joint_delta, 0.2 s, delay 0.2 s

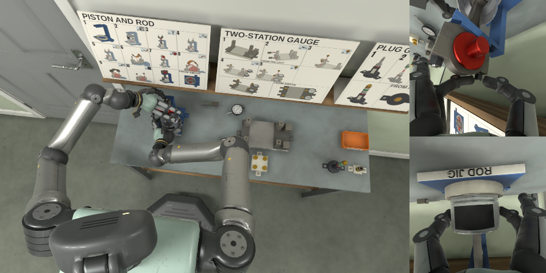R joints 64 5 -121 88 -5 -82 36, 561 60 57, 87 0 -50, 0 100 0, 77, tips 0 -52 145, 23 78 145, 0 43 145, -23 77 145. L joints 38 32 -33 101 -71 -24 -19, 600 54 216, 37 -61 -71, 79 61 -11, 13, tips 0 17 129, 23 -89 140, 0 -13 130, -23 -91 139. Torso joints 848. Base. Camera 156 -157 1307, 27 3 -96, 12 -99 0

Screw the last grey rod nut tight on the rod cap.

R501500499502500499500485t500515500i500501500m500480497r500501500 L477495494554527397594501t500500500i500491493m500498500r500496497 B500500500
